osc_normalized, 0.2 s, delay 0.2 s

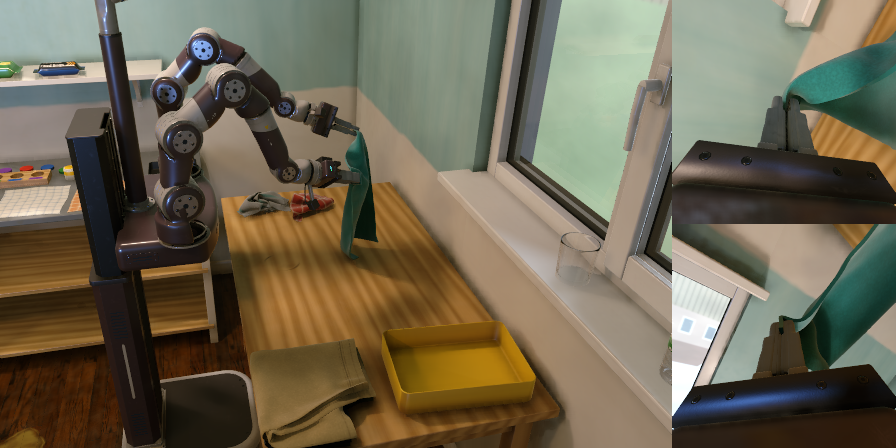R 537 -67 361, 92 22 -31, -38 69 -61, 3. L 581 111 436, 91 -14 -38, -40 -21 -89, 6. Base. Camera 124 -1555 1074, 21 85 -49, 97 -23 1

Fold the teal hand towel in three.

[0.089, -0.019, 0.124, -0.127, -0.049, 0.039, 0.94, 0.049, 0.008, 0.046, 0.033, -0.037, -0.013, 0.84, 0.000, 0.000, 0.000]
